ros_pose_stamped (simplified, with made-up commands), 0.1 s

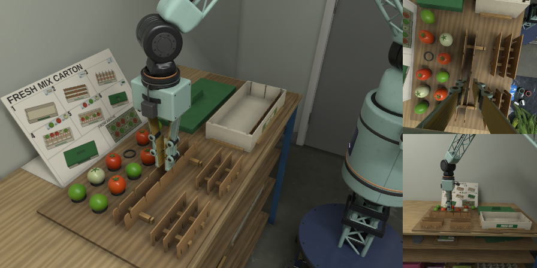R 580 622 118, 2 0 -100, -100 1 -2, 18. Base. Camera 161 1184 695, 39 -72 -58, -88 -48 1
pose: {position: {x: 0.5804, y: 0.6224, z: 0.1182}, orientation: {x: -0.704, y: 0.710, z: -0.007, w: 0.008}}
gripper: {position: 0.0184}
base: {forward: 0.0000, left: 0.0000, turn_left: 0.000}

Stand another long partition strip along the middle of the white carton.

pose: {position: {x: 0.5799, y: 0.6232, z: 0.1101}, orientation: {x: -0.704, y: 0.710, z: -0.006, w: 0.008}}
base: {forward: -0.0001, left: 0.0000, turn_left: 0.000}
